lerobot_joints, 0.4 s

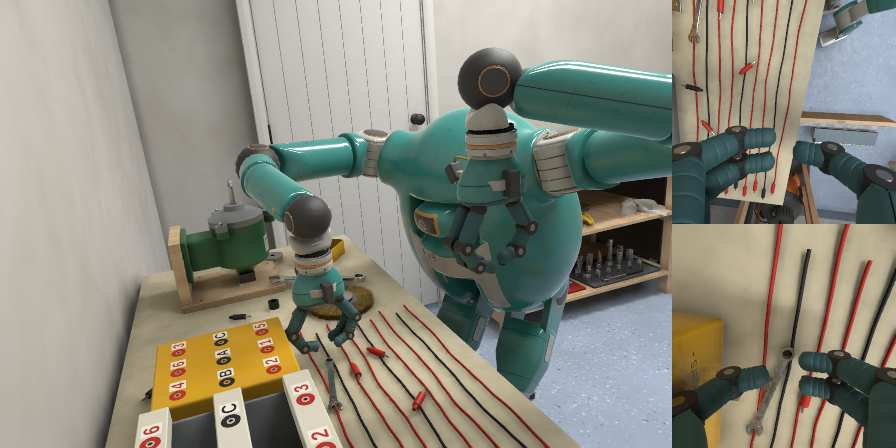R joints 119 39 -86 87 97 -81 -90, 521 -2 835, 0 -1 -100, -96 28 0, 24, tips 0 -21 129, 12 20 130, -12 19 131. L joints 116 87 -60 109 -70 105 -149, 456 280 1018, 0 0 -100, -92 38 0, 14, tips 0 16 130, 12 -15 131, -12 -15 131. Torso joints 377. Base. Camera 1000 571 1282, -65 -70 -29, -70 71 -12
{"right_j1.pos": 119.5, "right_j2.pos": 38.6, "right_j3.pos": -85.8, "right_j4.pos": 86.8, "right_j5.pos": 97.3, "right_j6.pos": -81.2, "right_j7.pos": -90.1, "right_grip.pos": 19, "right_thumb_x.pos": 0.0, "right_thumb_y.pos": -21.0, "right_thumb_z.pos": 129.5, "right_index_x.pos": 11.5, "right_index_y.pos": 19.8, "right_index_z.pos": 130.4, "right_middle_x.pos": -11.5, "right_middle_y.pos": 19.5, "right_middle_z.pos": 130.6, "left_j1.pos": 115.5, "left_j2.pos": 86.5, "left_j3.pos": -60.4, "left_j4.pos": 109.1, "left_j5.pos": -69.8, "left_j6.pos": 105.2, "left_j7.pos": -148.9, "left_grip.pos": 11, "left_thumb_x.pos": 0.0, "left_thumb_y.pos": 16.0, "left_thumb_z.pos": 129.8, "left_index_x.pos": 11.5, "left_index_y.pos": -14.5, "left_index_z.pos": 130.8, "left_middle_x.pos": -11.5, "left_middle_y.pos": -15.0, "left_middle_z.pos": 130.9, "t1.pos": 377.3, "forward.pos": 0.0, "left.pos": 0.0, "turn_left.pos": 0.0}

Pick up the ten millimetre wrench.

{"right_j1.pos": 119.3, "right_j2.pos": 38.6, "right_j3.pos": -85.8, "right_j4.pos": 87.1, "right_j5.pos": 97.0, "right_j6.pos": -81.0, "right_j7.pos": -90.5, "right_grip.pos": 19, "right_thumb_x.pos": 0.0, "right_thumb_y.pos": -20.9, "right_thumb_z.pos": 129.5, "right_index_x.pos": 11.5, "right_index_y.pos": 20.4, "right_index_z.pos": 130.4, "right_middle_x.pos": -11.5, "right_middle_y.pos": 20.1, "right_middle_z.pos": 130.7, "left_j1.pos": 115.5, "left_j2.pos": 86.5, "left_j3.pos": -60.4, "left_j4.pos": 109.1, "left_j5.pos": -69.8, "left_j6.pos": 105.2, "left_j7.pos": -148.9, "left_grip.pos": 11, "left_thumb_x.pos": 0.0, "left_thumb_y.pos": 15.5, "left_thumb_z.pos": 129.4, "left_index_x.pos": 11.5, "left_index_y.pos": -14.9, "left_index_z.pos": 130.9, "left_middle_x.pos": -11.5, "left_middle_y.pos": -14.7, "left_middle_z.pos": 130.7, "t1.pos": 377.3, "forward.pos": 0.0, "left.pos": 0.0, "turn_left.pos": 0.0}
